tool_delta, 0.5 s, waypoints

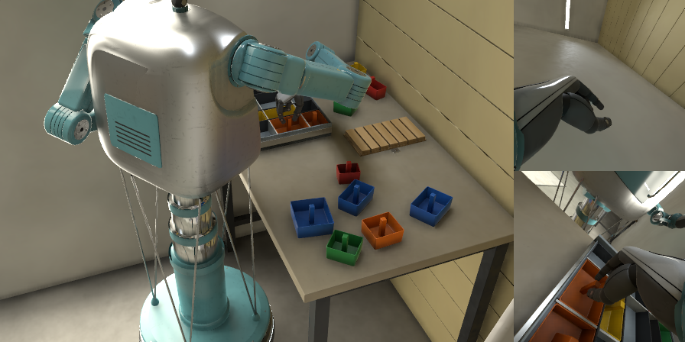R 69 1041 1562, 0 100 0, -95 0 -30, 11, tips 15 29 124, 15 65 126, 7 44 68. L -265 816 1690, 60 10 80, -6 99 -9, 11, tips 15 -29 124, 15 -65 125, 6 -44 74. Base. Camera 1107, -2 62 78, 100 3 0

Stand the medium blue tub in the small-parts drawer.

R542479451500500511501t500500500i500500499m500500503 L500500500500500500501t500499500i500500500m500500500 B500500500
